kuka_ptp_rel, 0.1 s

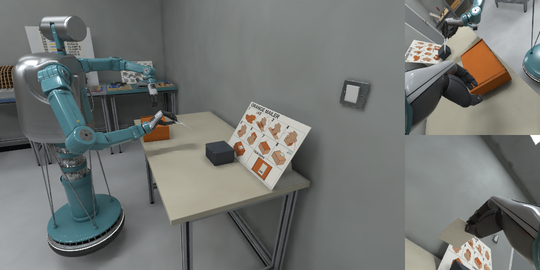R joints 25 43 -49 101 96 52 -59, 582 -244 954, 96 0 -29, 29 0 96, 0, tips 15 39 124, 20 49 125, 4 51 125. L joints 96 41 -97 87 108 -59 -42, 522 157 943, -1 13 -99, -14 98 13, 25, tips 15 -27 125, 21 -66 125, 4 -67 125. Torso joints 299. Base. Camera 342 -1381 1366, 31 87 -40, 94 -33 1

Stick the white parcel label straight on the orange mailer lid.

R: PTP_REL {A1 -1.06, A2 -2.72, A3 -1.17, A4 1.64, A5 -0.18, A6 2.07, A7 -4.19}
L: PTP_REL {A1 -0.17, A2 -0.04, A3 -0.04, A4 -0.09, A5 -0.03, A6 0.11, A7 -0.09}
L: GRIP(25.0)
SET_torso({t1 1.2})
